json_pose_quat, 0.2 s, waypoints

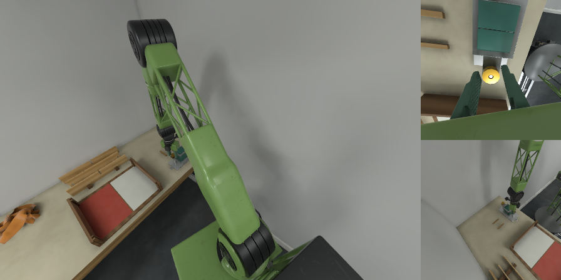R 720 50 104, 0 0 -100, -73 -69 0, 39. Camera 12 154 882, 63 -36 -69, -50 -87 0
{"arm": {"position": [0.720, 0.050, 0.104], "rotation": [0.000, 0.918, -0.396, -0.001], "gripper": 0.039}}

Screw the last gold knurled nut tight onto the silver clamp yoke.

{"arm": {"position": [0.718, 0.050, 0.135]}}
